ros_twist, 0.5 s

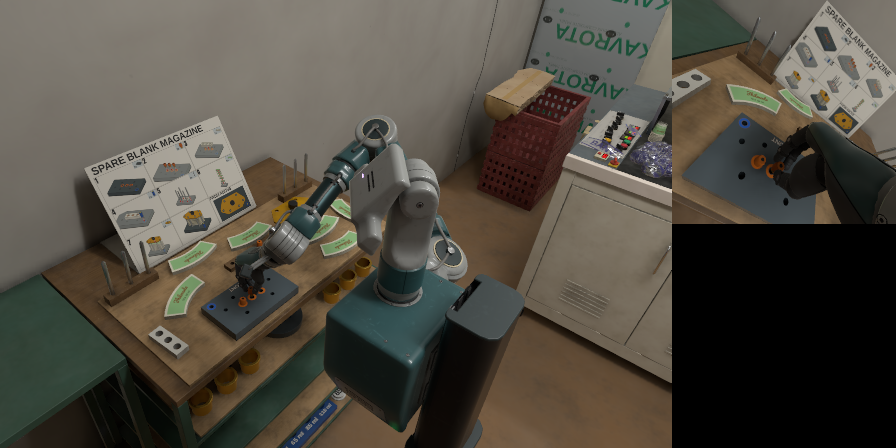R 454 -34 66, 1 1 -100, 100 -2 1, 6, tips 14 35 124, 24 58 126, 6 55 125, -10 43 56, -22 42 51. Base. Camera -206 537 936, 47 -64 -61, -78 -62 5

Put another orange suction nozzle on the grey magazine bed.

twist: {linear: {x: -0.002, y: -0.002, z: -0.009}, angular: {x: 0.06, y: -0.06, z: 0.00}}
gripper: {position: 0.000}
thumb: {thumb_x: 0.000, thumb_y: -0.012, thumb_z: 0.008}
index: {index_x: 0.002, index_y: 0.006, index_z: 0.004}
middle: {middle_x: 0.001, middle_y: 0.006, middle_z: 0.003}
ring: {ring_x: 0.000, ring_y: 0.000, ring_z: 0.000}
little: {little_x: -0.001, little_y: 0.001, little_z: -0.003}
cmd_vel: {linear: {x: 0.000, y: 0.000}, angular: {z: 0.000}}
